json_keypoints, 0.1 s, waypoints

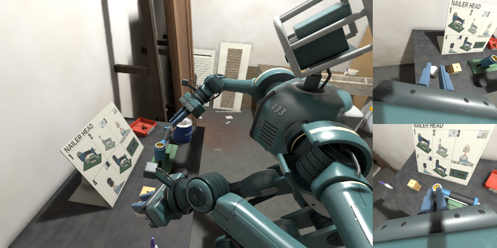R 440 -66 853, 66 39 -65, 51 -86 0, 9. L 460 299 840, 71 -28 -65, -37 -93 0, 20. Base. Camera 340 617 1271, 6 -85 -52, -99 -11 5
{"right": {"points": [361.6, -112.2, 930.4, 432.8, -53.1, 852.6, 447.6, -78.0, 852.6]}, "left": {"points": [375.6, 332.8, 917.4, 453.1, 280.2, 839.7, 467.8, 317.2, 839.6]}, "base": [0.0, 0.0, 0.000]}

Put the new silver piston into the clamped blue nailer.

{"right": {"points": [400.7, -98.3, 930.6, 473.8, -42.8, 852.6, 484.1, -59.9, 852.6]}, "left": {"points": [375.5, 332.8, 917.4, 454.2, 283.4, 839.7, 466.3, 314.0, 839.5]}, "base": [0.4, 0.1, 0.000]}
